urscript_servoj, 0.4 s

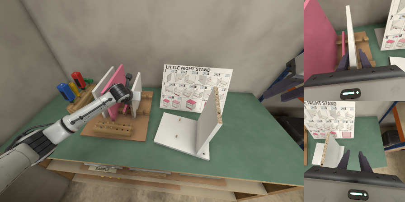R joints 101 73 -72 121 81 -99 58, 460 -363 357, 46 -14 -88, -25 -97 2, 36. L joints 47 28 -52 92 20 -71 48, 659 166 127, 70 -1 -71, -1 -100 0, 36. Torso joints 395. Base. Head 6 43. Camera 152 8 589, 72 7 -69, 10 -100 0
servoj([1.7584, 1.2754, -1.2621, 2.1081, 1.4148, -1.7345, 1.0184]) # right
rq_move(183) # right
servoj([0.8239, 0.4926, -0.9126, 1.6082, 0.3538, -1.2428, 0.8434]) # left
rq_move(183) # left
set_torso([0.395])
set_base([0.000, 0.000, 0.0000])
set_head([0.0996, 0.7578])

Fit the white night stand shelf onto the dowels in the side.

servoj([0.8235, 0.4924, -0.9127, 1.6059, 0.3532, -1.2392, 0.8425]) # left
rq_move(255) # left
set_base([0.000, 0.000, -0.0001])
